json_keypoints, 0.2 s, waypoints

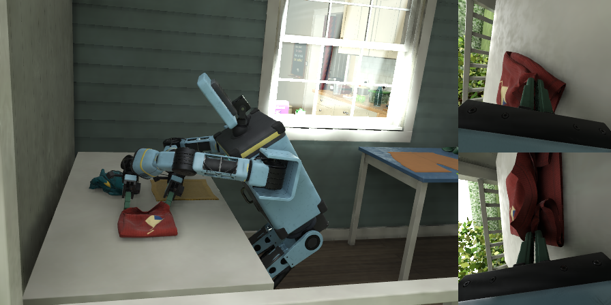R 458 88 840, 31 80 -51, 17 -57 -80, 5. L 618 93 841, 10 80 -60, 7 -60 -79, 5. Base. Camera 656 1716 1514, -25 -93 -26, -97 24 8
{"right": {"points": [420.1, -8.6, 900.9, 455.5, 94.8, 849.8, 459.7, 80.4, 829.7]}, "left": {"points": [605.7, -2.4, 912.2, 619.2, 85.5, 830.6, 617.5, 100.7, 850.6]}, "base": [0.0, 0.0, 0.000]}

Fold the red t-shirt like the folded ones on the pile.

{"right": {"points": [420.5, -10.8, 898.9, 455.1, 95.2, 851.4, 460.8, 75.6, 824.0]}, "left": {"points": [605.6, -3.7, 911.2, 619.8, 80.5, 825.2, 617.4, 101.4, 852.1]}, "base": [0.0, -0.1, 0.000]}
